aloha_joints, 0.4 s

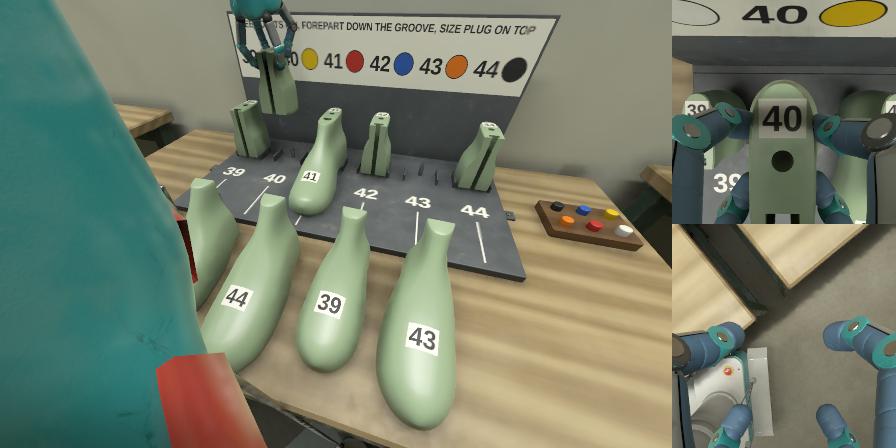R joints 81 89 -86 136 -107 67 29, 383 -324 225, 31 -1 -95, -72 -66 -23, 65, tips 0 -40 123, 39 0 123, 0 39 123, -39 0 123. L joints 42 108 -59 110 -97 56 14, 394 586 225, 30 21 -93, 95 -19 26, 43, tips 0 27 122, 29 0 123, 0 -29 122, -28 0 122. Torso joints 513. Base. Head 51 43. Camera 129 65 312, 46 57 -68, 78 -63 0
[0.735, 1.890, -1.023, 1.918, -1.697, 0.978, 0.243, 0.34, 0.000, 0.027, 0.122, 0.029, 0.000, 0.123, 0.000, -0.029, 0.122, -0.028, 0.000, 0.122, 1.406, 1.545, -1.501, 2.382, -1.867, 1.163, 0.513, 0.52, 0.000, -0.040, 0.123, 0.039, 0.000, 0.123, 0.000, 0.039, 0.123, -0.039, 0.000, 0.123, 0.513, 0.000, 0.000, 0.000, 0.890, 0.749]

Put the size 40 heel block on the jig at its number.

[0.656, 1.756, -1.066, 1.903, -1.889, 0.906, 0.386, 0.22, 0.000, -0.001, 0.106, -0.010, -0.001, 0.098, 0.002, 0.011, 0.097, 0.009, -0.001, 0.099, 1.405, 1.547, -1.501, 2.383, -1.868, 1.162, 0.513, 0.52, 0.000, -0.039, 0.123, 0.040, 0.000, 0.123, 0.000, 0.040, 0.123, -0.040, 0.000, 0.123, 0.513, 0.000, 0.000, 0.000, 0.890, 0.749]
